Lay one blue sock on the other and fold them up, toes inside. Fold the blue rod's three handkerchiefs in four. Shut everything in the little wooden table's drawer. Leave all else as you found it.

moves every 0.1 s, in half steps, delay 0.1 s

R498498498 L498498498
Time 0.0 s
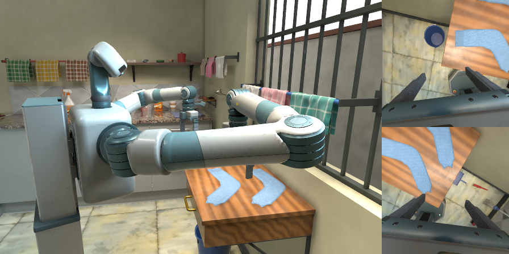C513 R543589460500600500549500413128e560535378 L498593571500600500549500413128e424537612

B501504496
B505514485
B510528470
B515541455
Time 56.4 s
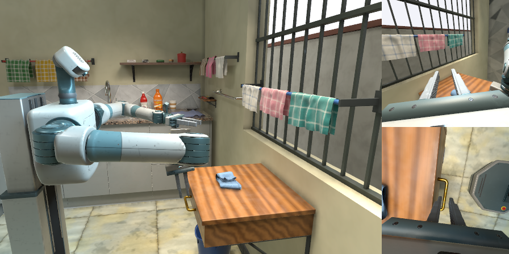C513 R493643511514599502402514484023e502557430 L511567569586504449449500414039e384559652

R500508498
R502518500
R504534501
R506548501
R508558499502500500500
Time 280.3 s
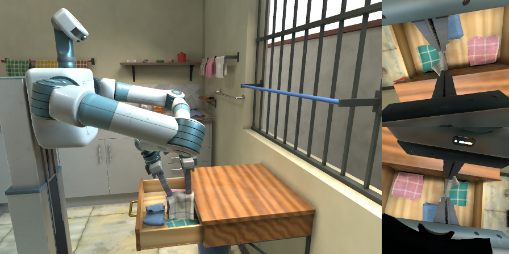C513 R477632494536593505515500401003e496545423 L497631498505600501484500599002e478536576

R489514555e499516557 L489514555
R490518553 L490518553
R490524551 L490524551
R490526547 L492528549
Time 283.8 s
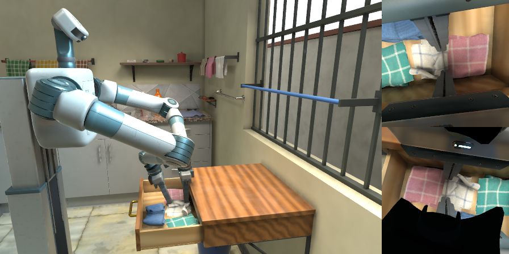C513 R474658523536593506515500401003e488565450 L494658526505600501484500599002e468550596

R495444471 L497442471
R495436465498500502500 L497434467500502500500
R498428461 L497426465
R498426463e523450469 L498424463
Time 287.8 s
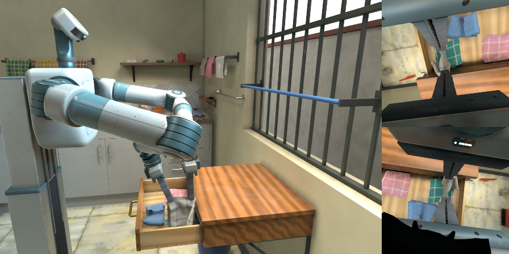C513 R480627475535593505515500401003e492539400 L500627478506600500485500599002e480535557

hold
hold
hold
hold
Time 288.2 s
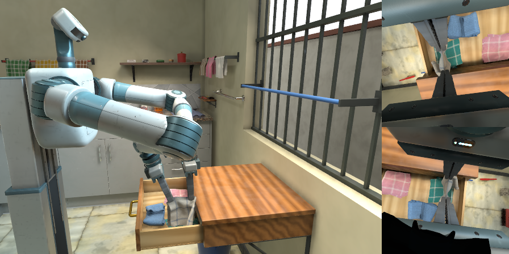C513 R480627475535593505515500401003e492539400 L500627478506600500485500599002e480535557

hold
hold
R497502504 L497502504
R497506506 L497508508502498500500
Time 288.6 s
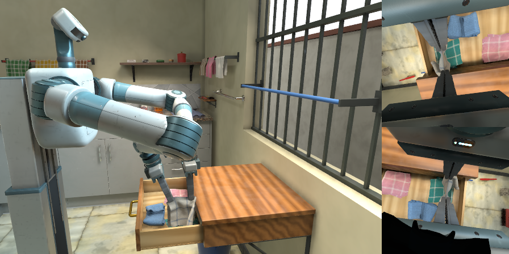C513 R480627475535593505515500401003e492539400 L500627478506600500485500599002e480535557

R496516512500498498500 L496516514
R495522519e503518519 L497522522
R495526532e507522533 L495526532
R493526541e509524546 L493528541
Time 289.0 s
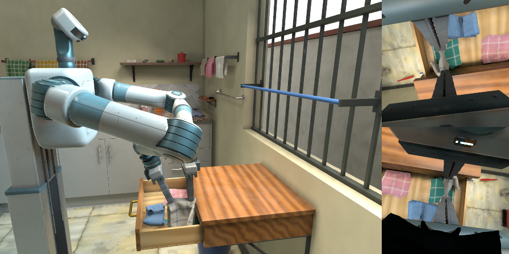C513 R480630476536593506516500401003e492541401 L500630479505600501484500599002e480536558

R492526549e510526554 L492528549
R490526551e507528556 L492526553
R490526553e505530556 L490526553
R490528551e504530553 L490526551
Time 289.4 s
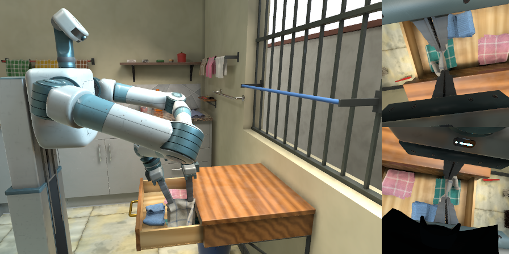C513 R479634482536593506516500401003e494545409 L499634486505600501484500599002e479538563

R490528551e502530553 L490528551
R490528551e500530551 L490530551
R490528551e500528551 L490530551
R490528549e498528550 L490530551
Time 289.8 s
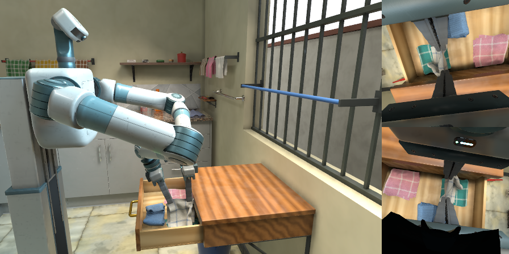C513 R478639491536593506516500401003e494549417 L498639494505600501484500599002e478540570

R490530549e496528548 L492530549
R492530549e496526548 L492530549
R492530547 L492530549
R492530549 L492532549
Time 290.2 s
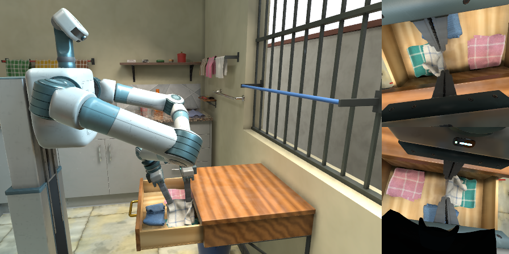C513 R477644498536593506516500401003e494554425 L497644502505600501484500599002e476542576

R492528549 L494532550
R494528550 L494530548
R492528549 L494530550
R494528550e490520547 L494530548
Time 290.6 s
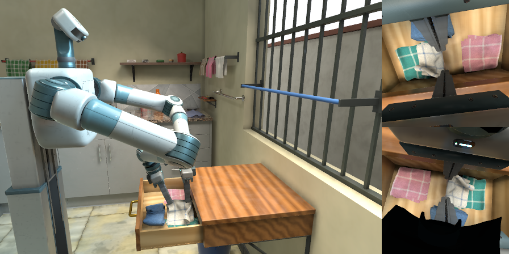C513 R476649506536593506516500401003e492558432 L496649509505600501484500599002e474545582

R494528550e490518547 L494530550
R494528550e490518547 L494530550
R492528549e488520547 L494530550
R492526549 L492528549
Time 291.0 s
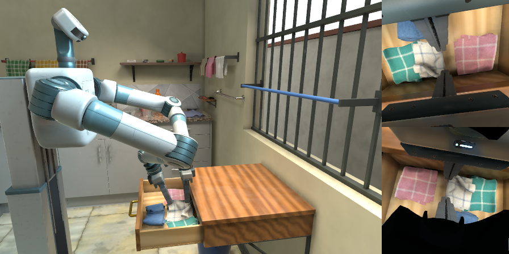C513 R475653514536593506516500401003e491562440 L496654517505600501484500599002e472547588

R490524547 L493524545
R491520541 L491522543
R493516531 L493516533
R495510521 L494510523
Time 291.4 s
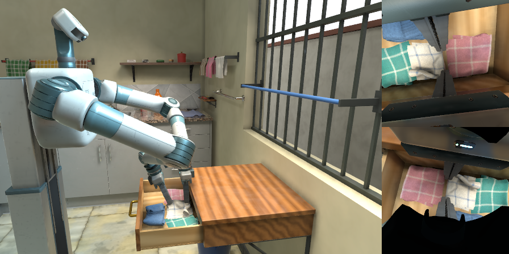C513 R474657521536593505516500401003e489565447 L495658524505600501484500599002e469549593

R496504514
L497502504
hold
hold
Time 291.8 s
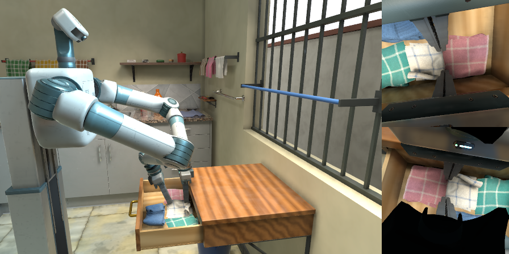C513 R474658523536593506516500401003e488566449 L494659526505600501484500599002e468549595

hold
L500498500
hold
R498498500500500500513 L500496502500500500514
R497494504 L497494506
R497490508500500500509 L497490508500500500513
R496488510 L496488510
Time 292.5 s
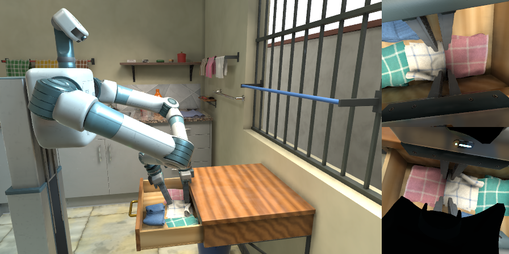C513 R474658523536593506516500401016e488567449 L494659526505600501484500599016e468549596

R496486510 L496486510
R497484508 L497484508
R497482508 L497482508
R497482506 L497482506
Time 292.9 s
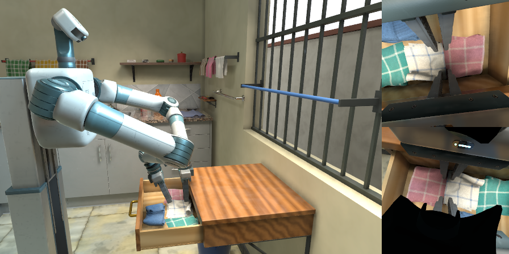C513 R474657525536593506516500401017e488566451 L494657528505600501484500599017e467548597

R497482504e505486507 L495482503
R498484502 L496484501
R498482502 L494484499
R496478499 L494480499
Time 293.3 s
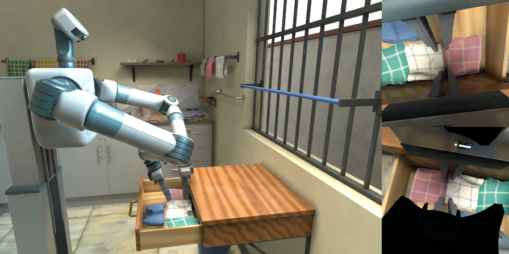C513 R473654526536593506516500401017e488564452 L494655529505600501484500599017e467546599

R494470499 L492474499
R492464499 L492466499
R490460498 L492462501
R488458498 L492462501e505472505
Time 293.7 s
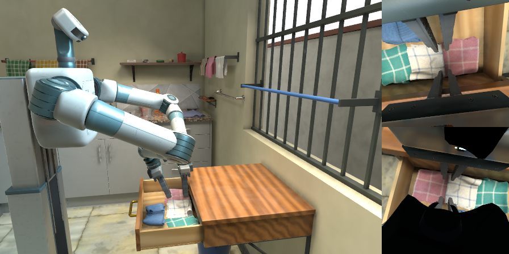C513 R473650526536593506516500401017e489562452 L493651529505600501484500599017e467544600

R486456496500496500500e512472504 L492462501
R485454496496490501500 L492464501
R481452493493480503500 L493462503500498498500
R477450490489472504500 L493462505
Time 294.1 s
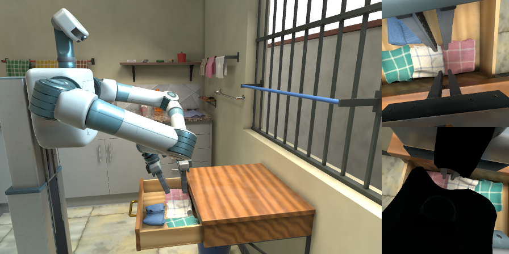C513 R471645526536593506517500401017e491559453 L492647529505600501484500599017e468540601

R472448485487468504500 L493462509500496498500
R468448483487466504500 L492462511
R463450480487464504503 L492464511500496498500
R463456478487464504500 L492468511
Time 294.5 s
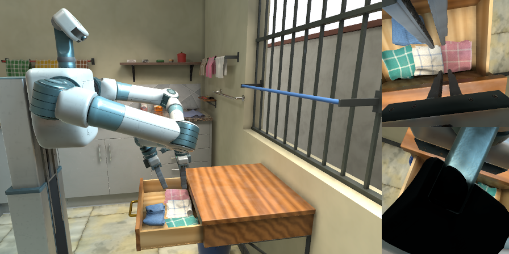C513 R467636524533594506533495406017e493552454 L491640530506600501483500599017e467536604

R461466476485462504500e511456510 L494472511501498496500
R461478476485460504500e509462509 L496476512501498496500
R459488477485458506500e509464509 L494478511501498496500
R459494477487454506500 L494480511501496496500
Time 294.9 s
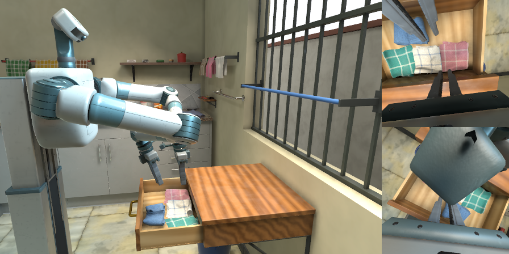C513 R463631521530595506549490413020e495546455 L491636532507600501482500598017e466534606

R459496475487452506503 L494482509
R458498473487450504500 L494484509
R458498473487448504500 L496484510500498498500
R456500473487448504500 L496484510500496498500
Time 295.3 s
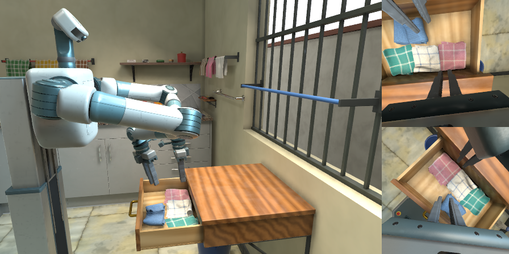C513 R456630517526596506571485431023e496541456 L490633534509600501480500598017e465532608

R456500473487448504500 L496484510
R456500471487450504500e501472516 L494486509500496498500
R454498470487450504500 L494488509501498496500
R454500468487450504500 L494490509501498496500
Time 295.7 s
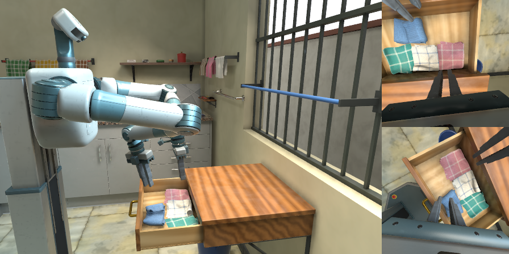C513 R450630513522597506587483454023e496538458 L490631536510599502478501598017e464531610

R450500468487448506503 L496490512
R453500466487448506500 L496492512500498498500
R450500468487450506500 L496492510500498498500
R454502470487454504500 L496494510500498498500
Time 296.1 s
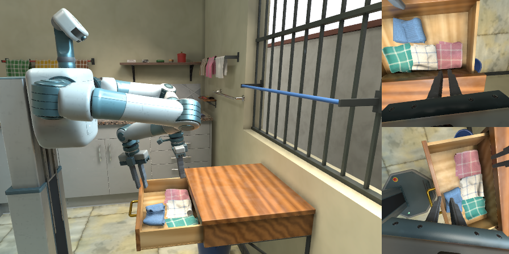C513 R443630509518598505596483480026e496535462 L489630538512599502477501597017e463530612

R462502474489462502500 L497496508500498498500
R471500479493472503500 L497498506500498498500
R480500485496482501500
hold
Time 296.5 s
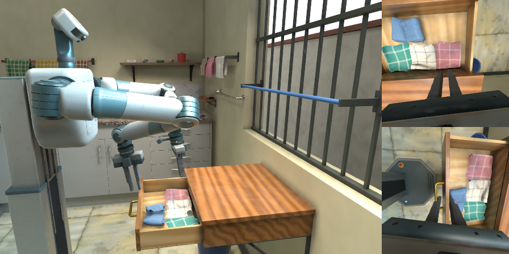C513 R437631505516599503599484502026e495534466 L489630539513599502476501597017e462529614

hold
hold
hold
hold
hold
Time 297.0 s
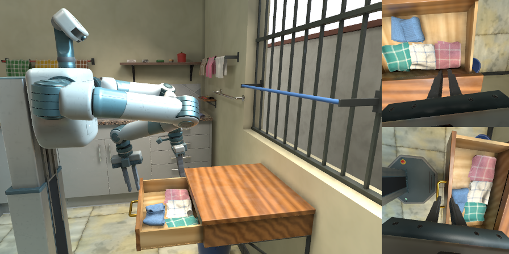C513 R435631504515599502599485507026e494533467 L489630539513599502476501597017e462530614

L499498496
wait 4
R497502495 L495490503500498498500
R493506495500498500500 L494478511500496498503
R485514492498494502500 L490460525501492496500
